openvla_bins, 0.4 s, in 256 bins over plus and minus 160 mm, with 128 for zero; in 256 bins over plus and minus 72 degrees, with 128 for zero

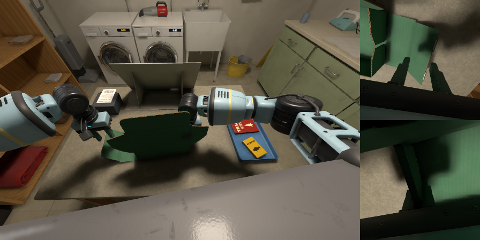R 31 79 646, 0 62 78, -99 12 -10, 9. L -305 70 547, 4 62 78, -99 15 -8, 42. Base. Head -10 52. Camera 577, 0 -62 -78

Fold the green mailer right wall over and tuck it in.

128 128 128 128 128 128 18 119 132 132 131 142 117 185 128 128 128 128 128
